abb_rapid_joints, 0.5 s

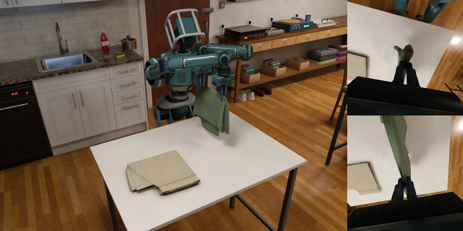R joints 116 7 -98 60 -65 99 -129, 521 -26 1109, -1 0 -100, -4 100 0, 9. L joints 113 9 -78 101 116 -101 98, 319 -33 1108, 1 1 -100, -2 100 1, 9. Torso joints 355. Base. Camera 1622 -822 1722, -80 37 -47, 44 90 -3
T_ROB_R: MoveAbsJ [115.8,7.5,-97.8,60.4,-65.4,99.4,-129.2], vmax, fine, tool0;
T_ROB_R: g_MoveTo 8.7;
T_ROB_L: MoveAbsJ [113.3,9.0,-78.2,100.6,115.6,-100.7,97.7], vmax, fine, tool0;
T_ROB_L: g_MoveTo 9.3;
Set_torso [354.8];
Set_base [0.0,0.0,0.0];

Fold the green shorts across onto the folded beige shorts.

T_ROB_R: MoveAbsJ [116.6,9.5,-98.6,62.3,-65.2,98.8,-120.2], vmax, fine, tool0;
T_ROB_R: g_MoveTo 5.9;
T_ROB_L: MoveAbsJ [112.3,12.2,-77.0,103.2,115.5,-101.7,87.9], vmax, fine, tool0;
T_ROB_L: g_MoveTo 5.2;
Set_base [-0.1,0.0,0.0];
